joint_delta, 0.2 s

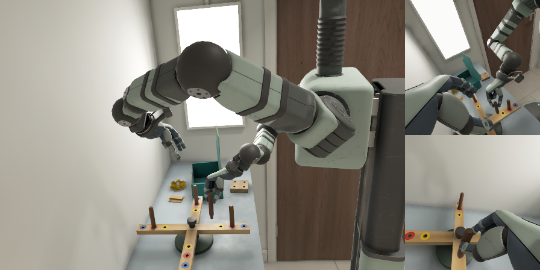R joints 42 28 87 124 -34 80 -89, 399 32 176, 15 52 -84, 96 -28 -1, 4, tips 13 27 104, 14 50 105, 6 38 53, -9 35 48. L joints 134 38 35 95 12 -63 -67, 442 142 398, -46 -12 -88, -25 97 0, 53, tips 12 -7 105, 20 -72 106, 6 -72 105, -9 -34 55. Torso joints 811. Base. Camera 102 844 720, 33 -88 -34, -94 -32 -8

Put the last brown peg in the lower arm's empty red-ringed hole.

R365390693415629453386496t502512497i501489496m500500500r500499501 L499500500499500499500499t500501500i500501500m500500500r500500500 B500500500
